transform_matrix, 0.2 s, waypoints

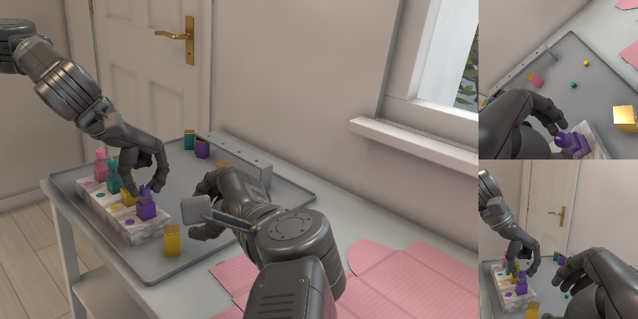R 431 -185 159, -9 71 -70, 66 57 50, 36, tips 15 21 124, 21 72 125, 4 72 125, -12 73 122, -28 75 109. L 458 14 98, -1 -1 -100, -100 1 1, 24, tips 15 -28 124, 24 -66 125, 6 -66 125, -10 -40 66, -21 -39 59. Base. Camera 149 -551 472, 62 65 -44, 74 -68 5
right matrix: -0.750 0.656 -0.085 0.431 0.417 0.568 0.710 -0.185 0.514 0.497 -0.699 0.159; gripper: 0.036; thumb: 0.015 0.021 0.124; index: 0.021 0.072 0.125; middle: 0.004 0.072 0.125; ring: -0.012 0.073 0.122; little: -0.028 0.075 0.109
left matrix: -0.010 -1.000 -0.005 0.458 -1.000 0.010 -0.006 0.014 0.006 0.005 -1.000 0.098; gripper: 0.024; thumb: 0.015 -0.028 0.124; index: 0.024 -0.066 0.125; middle: 0.006 -0.066 0.125; ring: -0.010 -0.040 0.066; little: -0.021 -0.039 0.059
base: 0.000 0.000 0.000

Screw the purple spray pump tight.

right matrix: -0.749 0.657 -0.085 0.431 0.417 0.568 0.710 -0.185 0.515 0.496 -0.699 0.158; gripper: 0.037; thumb: 0.015 0.021 0.125; index: 0.021 0.072 0.126; little: -0.027 0.075 0.109
left matrix: 0.469 -0.883 0.000 0.458 -0.883 -0.469 0.003 0.015 -0.003 -0.001 -1.000 0.097; gripper: 0.018; thumb: 0.015 -0.030 0.125; index: 0.024 -0.062 0.125; middle: 0.006 -0.062 0.125; ring: -0.010 -0.040 0.065
